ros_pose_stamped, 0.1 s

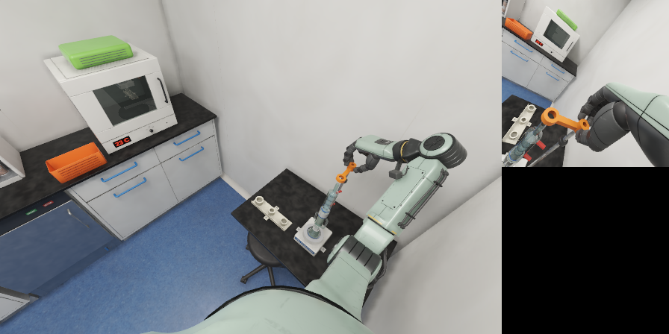R 719 -110 522, 18 15 -97, 59 77 23, 17, tips 20 36 148, 31 72 150, 8 72 149, -13 51 67. Base. Camera 104 31 1044, 64 27 -72, 39 -92 0
pose: {position: {x: 0.7190, y: -0.1101, z: 0.5215}, orientation: {x: 0.322, y: 0.939, z: 0.099, w: 0.063}}
gripper: {position: 0.0168}
thumb: {thumb_x: 0.0196, thumb_y: 0.0364, thumb_z: 0.1485}
index: {index_x: 0.0313, index_y: 0.0722, index_z: 0.1498}
middle: {middle_x: 0.0076, middle_y: 0.0723, middle_z: 0.1494}
ring: {ring_x: -0.0135, ring_y: 0.0513, ring_z: 0.0671}
base: {forward: 0.0000, left: 0.0000, turn_left: 0.000}

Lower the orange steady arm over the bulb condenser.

pose: {position: {x: 0.7197, y: -0.1088, z: 0.5165}, orientation: {x: 0.323, y: 0.941, z: 0.087, w: 0.055}}
gripper: {position: 0.0023}
thumb: {thumb_x: 0.0209, thumb_y: 0.0517, thumb_z: 0.1440}
index: {index_x: 0.0297, index_y: 0.0639, index_z: 0.1471}
middle: {middle_x: 0.0077, middle_y: 0.0661, middle_z: 0.1470}
ring: {ring_x: -0.0134, ring_y: 0.0514, ring_z: 0.0671}
